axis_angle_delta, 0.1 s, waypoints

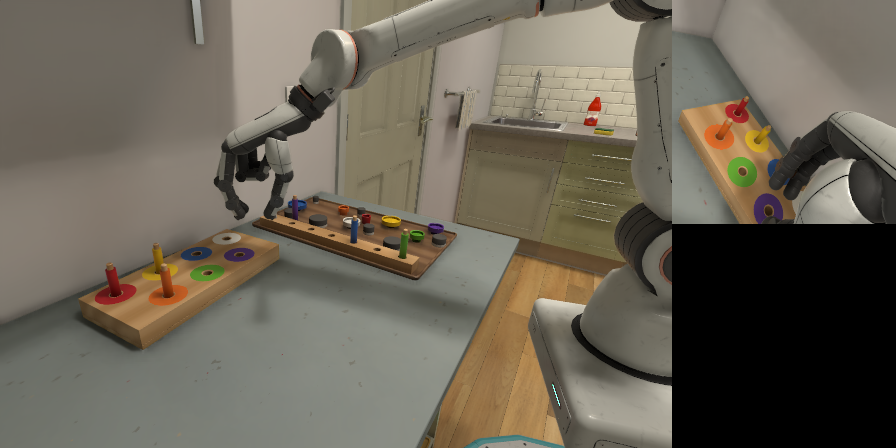R 709 19 1007, 5 2 -100, 98 21 5, 30, tips 22 41 176, 34 92 178, 9 92 178, -14 57 94, -30 55 84. Base. Camera 405 593 1248, 24 -89 -39, -96 -27 3

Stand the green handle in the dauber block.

position: -4.9 -2.3 -0.2; rotation: -0.05 0.35 -0.93 2.1; gripper: 3.0; thumb: 0.0 -0.1 0.0; index: 0.0 0.0 0.0; middle: 0.0 0.1 0.0; ring: 0.0 0.1 -0.1; little: 0.0 0.0 0.0
base: 0.0 0.0 0.0
